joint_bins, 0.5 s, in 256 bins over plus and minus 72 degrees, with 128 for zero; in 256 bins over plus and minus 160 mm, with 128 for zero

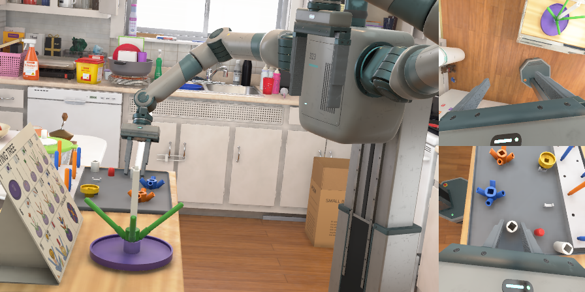R joints 83 88 -123 84 135 -45 -95, 427 -612 912, 24 44 -87, 88 -47 0, 44. L joints 123 70 -88 124 119 -110 59, 403 378 1344, 0 0 -100, 0 -100 0, 128. Torso joints 860. Camera 1136 1488 1519, -43 -88 -22, -90 42 9

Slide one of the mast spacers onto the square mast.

128 128 128 127 129 128 128 34 128 128 128 128 128 128 128 255 128
